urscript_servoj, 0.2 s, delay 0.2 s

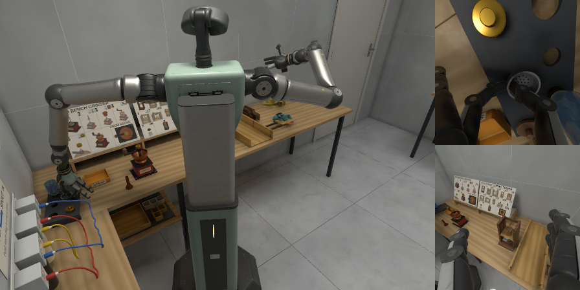R joints 5 71 27 109 -67 33 152, 522 -340 568, 51 79 -34, 85 -52 6, 126, tips 0 -75 145, 23 74 147, 0 74 147, -23 74 147. L joints 56 98 -129 79 -17 11 -12, 101 732 64, -1 7 -100, 5 100 7, 0, tips 0 10 144, 23 -97 134, 0 -6 146, -23 -97 134. Torso joints 871. Base. Camera -1010 5 997, 85 -4 -52, -6 -100 -3
servoj([0.0938, 1.2346, 0.4679, 1.9015, -1.1659, 0.5692, 2.6459]) # right
rq_move(0) # right
set_thumb([0.000, -0.075, 0.145]) # right
set_index([0.023, 0.074, 0.147]) # right
set_middle([0.000, 0.074, 0.147]) # right
set_ring([-0.023, 0.074, 0.147]) # right
servoj([0.9718, 1.7099, -2.2546, 1.3794, -0.2955, 0.1911, -0.2160]) # left
rq_move(255) # left
set_thumb([0.000, 0.010, 0.144]) # left
set_index([0.023, -0.097, 0.134]) # left
set_middle([0.000, -0.006, 0.146]) # left
set_ring([-0.023, -0.097, 0.134]) # left
set_torso([0.871])
set_base([0.000, 0.000, 0.0000])

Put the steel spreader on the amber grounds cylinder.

servoj([0.0939, 1.2349, 0.4670, 1.9008, -1.1655, 0.5694, 2.6455]) # right
servoj([0.9396, 1.9028, -1.9610, 1.5718, -0.5547, 0.1253, -0.4310]) # left
set_thumb([0.000, 0.000, 0.139]) # left
set_index([0.023, -0.089, 0.140]) # left
set_middle([0.000, 0.011, 0.137]) # left
set_ring([-0.023, -0.089, 0.140]) # left
set_base([0.000, 0.000, 0.0002])
